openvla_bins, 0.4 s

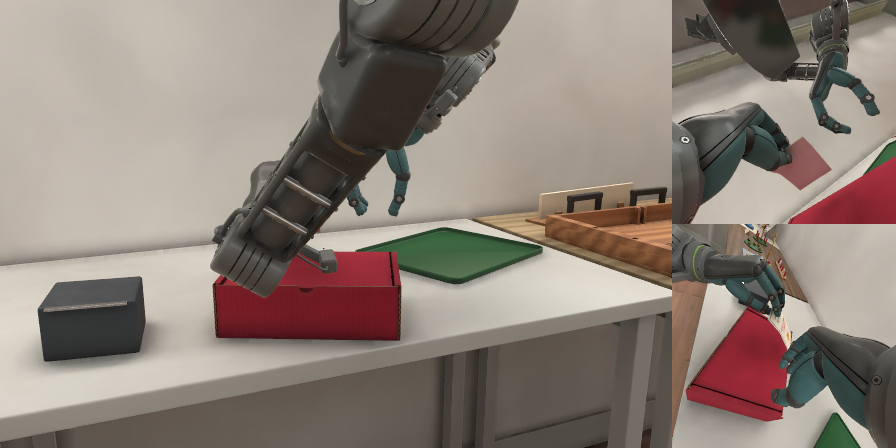R 62 -27 913, 1 97 22, -97 -4 22, 34, tips 15 22 124, 21 72 125, 4 71 125, -13 72 121. L -66 -29 867, 2 20 98, -5 98 -20, 0, tips 15 -42 124, 21 -53 125, 5 -53 125, -12 -50 121. Base. Camera 1145, -1 -97 -22

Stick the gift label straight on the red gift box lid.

128 128 128 128 128 128 91 128 128 128 128 128 128 128 128 128 128 128 128 147 139 139 130 133 129 0 128 128 128 128 128 128 128 128 128 128 128 128 128 128 128
